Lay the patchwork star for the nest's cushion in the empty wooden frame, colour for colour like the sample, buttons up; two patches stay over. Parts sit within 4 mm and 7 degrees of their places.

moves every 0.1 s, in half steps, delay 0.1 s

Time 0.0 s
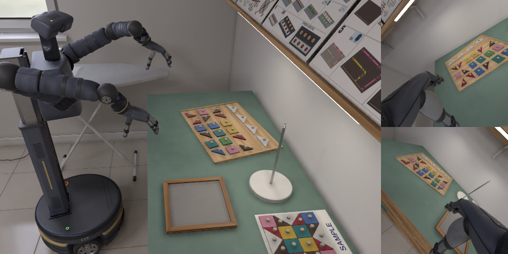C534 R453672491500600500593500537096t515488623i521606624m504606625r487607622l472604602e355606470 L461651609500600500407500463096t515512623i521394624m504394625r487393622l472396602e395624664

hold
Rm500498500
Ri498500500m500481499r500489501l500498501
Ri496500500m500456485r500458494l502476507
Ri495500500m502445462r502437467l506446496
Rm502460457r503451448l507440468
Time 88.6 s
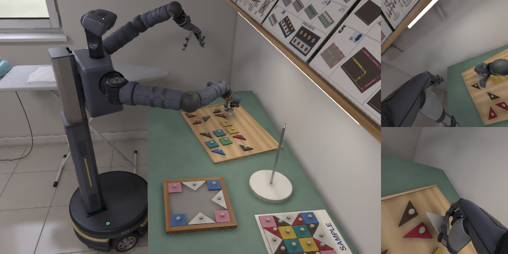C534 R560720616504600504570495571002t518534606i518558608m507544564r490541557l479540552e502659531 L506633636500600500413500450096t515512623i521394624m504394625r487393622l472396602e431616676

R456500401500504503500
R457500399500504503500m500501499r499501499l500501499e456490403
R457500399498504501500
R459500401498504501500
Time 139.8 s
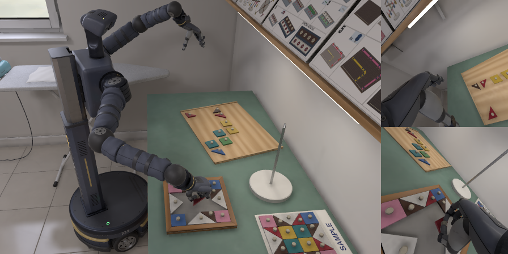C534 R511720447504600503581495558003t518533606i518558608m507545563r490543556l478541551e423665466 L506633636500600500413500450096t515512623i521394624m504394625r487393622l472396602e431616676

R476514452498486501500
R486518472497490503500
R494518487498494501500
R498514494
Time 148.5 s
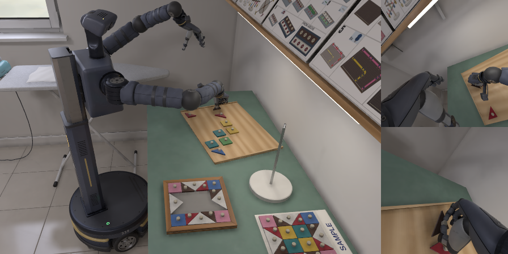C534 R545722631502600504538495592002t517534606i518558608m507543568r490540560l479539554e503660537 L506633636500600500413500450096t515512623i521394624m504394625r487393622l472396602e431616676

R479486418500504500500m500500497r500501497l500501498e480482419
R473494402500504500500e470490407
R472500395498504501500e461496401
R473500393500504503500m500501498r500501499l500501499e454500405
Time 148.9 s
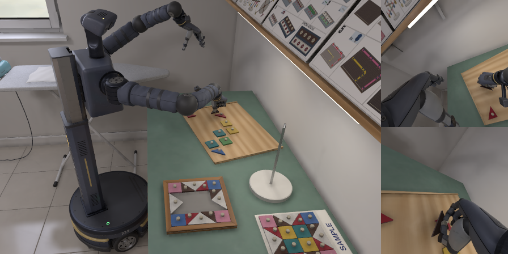C534 R540720613503600504540495591002t517534606i518558608m507543565r490541557l478540552e498656520 L506633636500600500413500450096t515512623i521394624m504394625r487393622l472396602e431616676

R473500393501504502500e448502407
R470500393500504500500
R470500393498504501500m500501499r499502499l500501499
R472500395498504501500
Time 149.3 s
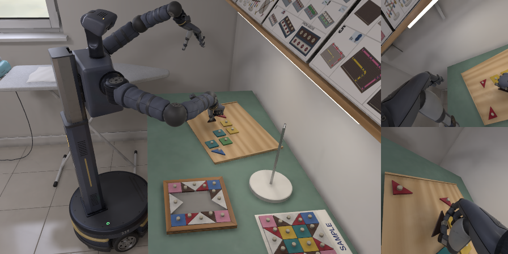C534 R534720590503600504543495590003t517534606i518558608m507544563r490542556l478541551e487656500 L506633636500600500413500450096t515512623i521394624m504394625r487393622l472396602e431616676

R472500395
R472500395498504501500
R472500395
R472500395501504502500
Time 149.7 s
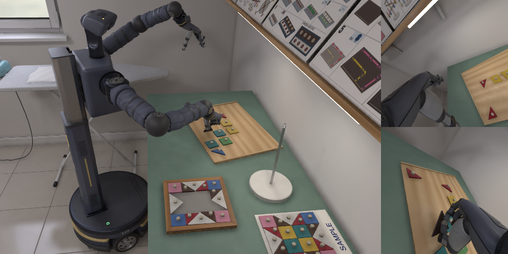C534 R528720567503600504546495589003t517534606i518558608m507545563r489543556l478542550e471657483 L506633636500600500413500450096t515512623i521394624m504394625r487393622l472396602e431616676

R473500393501504502500
R473500393498504501500e415508463
R472500395498504501500
R473500396500504500500
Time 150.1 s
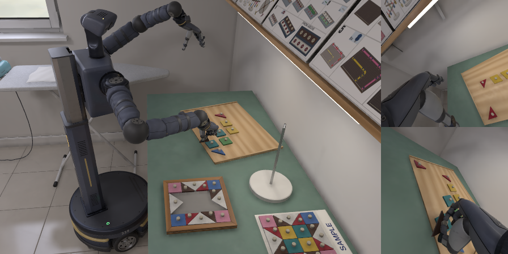C534 R523720544502600504549495587003t517534606i518558608m507545563r489543556l478542550e453658472 L506633636500600500413500450096t515512623i521394624m504394625r487393622l472396602e431616676

R472500395498504501500
R473500393498504501500
R473500393500504500500e433514490
R472500395500504500500e435514493
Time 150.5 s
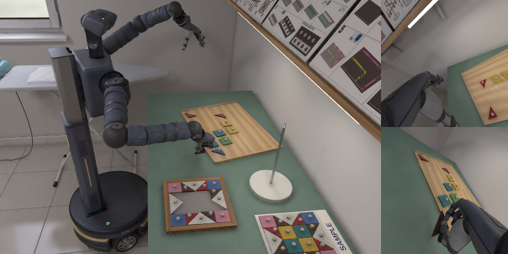C534 R517720521503600504551495586003t517534606i518558608m507545563r489543556l478542550e436660467 L506633636500600500413500450096t515512623i521394624m504394625r487393622l472396602e431616676

R472500395498504501500e444514496
R473500393498504501500
R475500395500504500500
R472500395500504500500
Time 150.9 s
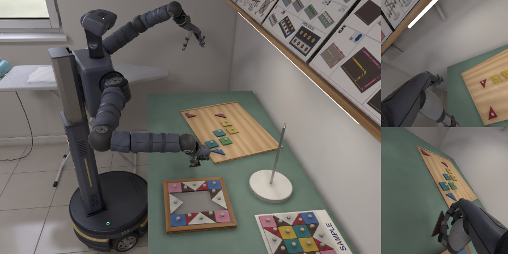C534 R511720498503600504554495584003t517534606i518558608m507545563r489543556l478542550e423663466 L506633636500600500413500450096t515512623i521394624m504394625r487393622l472396602e431616676

R472500395498504501500
R472500395498506501500
R473500393
R473500393500504500500
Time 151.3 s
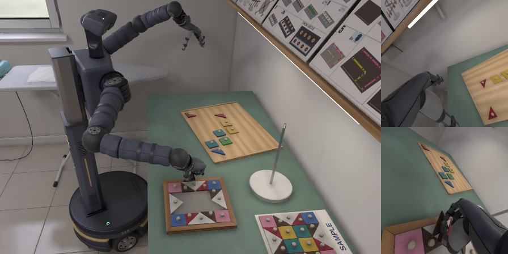C534 R505720475503600504557495582003t517534606i518558608m507545563r489543556l478542550e417664466 L506633636500600500413500450096t515512623i521394624m504394625r487393622l472396602e431616676

R473500393498504501500
R472500397498504501500
R476502409498504501500
R481508424
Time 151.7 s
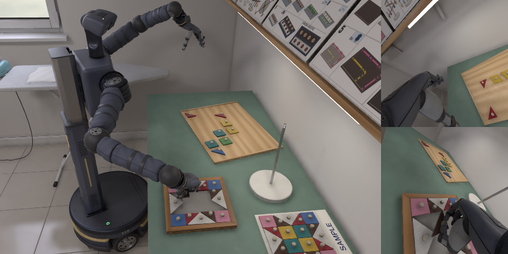C534 R499720452503600504559495580003t517534606i518558608m507545563r489543556l478542550e418665466 L506633636500600500413500450096t515512623i521394624m504394625r487393622l472396602e431616676

R487516448498502501500
R493520471
R497518487
R499514496
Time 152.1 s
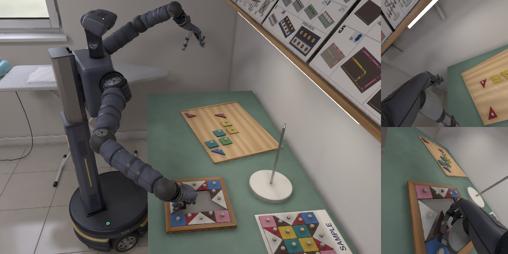C534 R497723442503600504560495580003t517534606i518558608m507545563r489543556l478542550e423666467 L506633636500600500413500450096t515512623i521394624m504394625r487393622l472396602e431616676

hold
R500502500
hold
hold
R501500502500504500500
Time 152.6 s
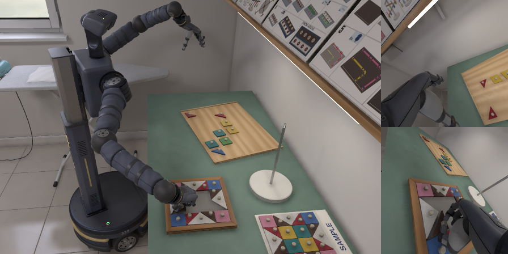C534 R497725442503600503560496580003t517534606i518558608m507545563r489543556l478542550e424667467 L506633636500600500413500450096t515512623i521394624m504394625r487393622l472396602e431616676

R501504502500508500500
R500508500
R500510500
R500510500
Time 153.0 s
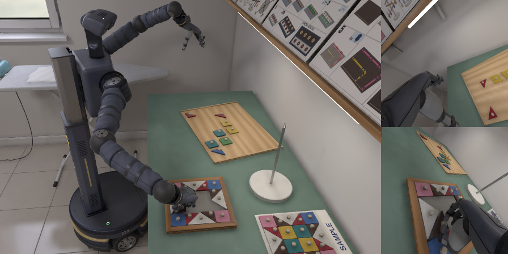C534 R497726442503600503563496578003t517534606i518558608m507545563r489543556l478542550e423667467 L506633636500600500413500450096t515512623i521394624m504394625r487393622l472396602e431616676

R500510500
R496508498
R493504498
R492502497500498500500
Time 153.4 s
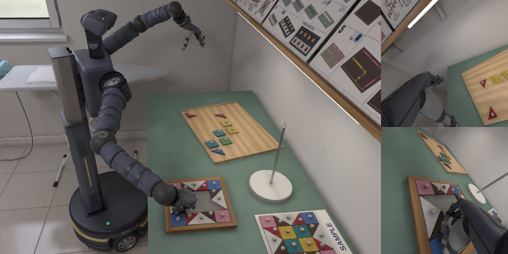C534 R497728441503600503563496578003t517534606i518558608m507545563r489543556l478542550e423668467 L506633636500600500413500450096t515512623i521394624m504394625r487393622l472396602e431616676

R492500497
hold
hold
hold
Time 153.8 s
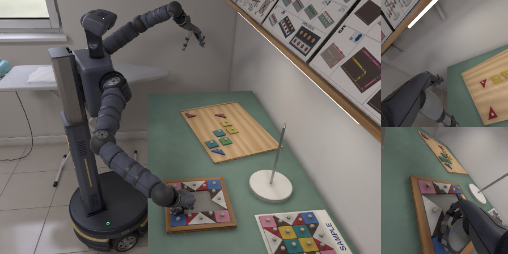C534 R496728441503600503562496578003t517534606i518558608m507545563r489543556l478542550e423669467 L506633636500600500413500450096t515512623i521394624m504394625r487393622l472396602e431616676

Rt500502499i501496498
R500498500t501500500i500499500
Rt500498500i500501500
R500496500t500497500i500503500
R500488500t500496500i500504500
R498482501t499494500i499508499m500499503r500499502l500499501
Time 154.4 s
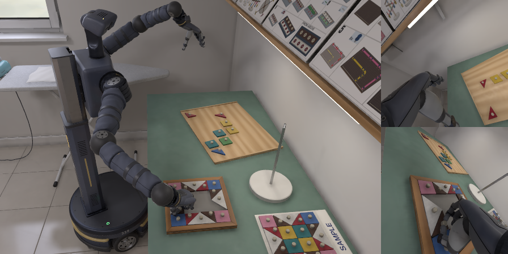C534 R496728441503600503562496578006t518531607i518559608m507545563r489543556l478542550e423668467 L506633636500600500413500450096t515512623i521394624m504394625r487393622l472396602e431616676

R498476507t500497500i499506500m500499506r501496504l501497503
R500474516t500499500r500499505l501499504
R502480538m500500506r500499503l501499506
R503490564500502500500m500500506r500501505
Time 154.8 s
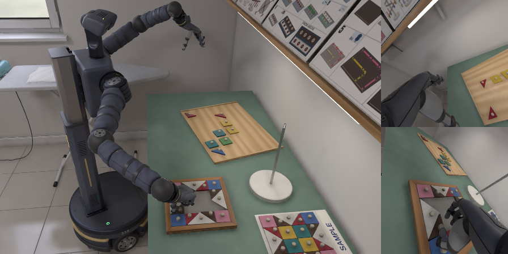C534 R496723442503600503562496578014t517527607i517567608m507544568r490541559l478540553e421667467 L506633636500600500413500450096t515512623i521394624m504394625r487393622l472396602e431616676

R504496587l500499504
R504496600502504499500
R506498604502504499500r500500502
R504500602502504499500l501500501
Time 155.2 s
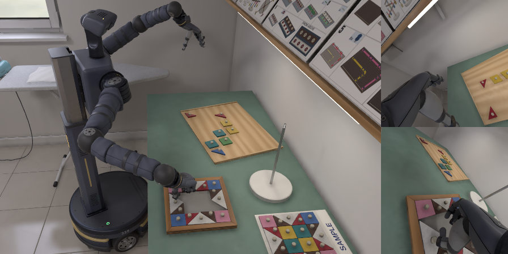C534 R496722459503600503563496577013t518527607i517567608m507544574r490541564l478539559e411666467 L506633636500600500413500450096t515512623i521394624m504394625r487393622l472396602e431616676

R506500604r500499501
R506500604500504500500r500499501
R506500604500504500500
R503500604502504499500
